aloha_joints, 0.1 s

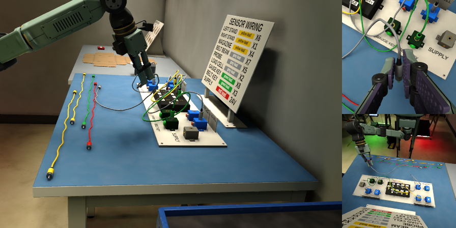R joints 59 108 -67 52 -74 94 -27, 842 -266 174, 42 23 -88, 48 -88 0, 11. Torso joints 519. Base. Camera 715 -1257 397, 21 92 -32, 98 -19 9
[1.027, 1.888, -1.164, 0.908, -1.299, 1.647, -0.474, 0.09, 0.519, 0.000, 0.000, 0.000]

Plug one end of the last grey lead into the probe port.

[0.997, 1.853, -1.155, 0.952, -1.352, 1.425, -0.307, 0.00, 0.519, 0.000, 0.000, 0.000]
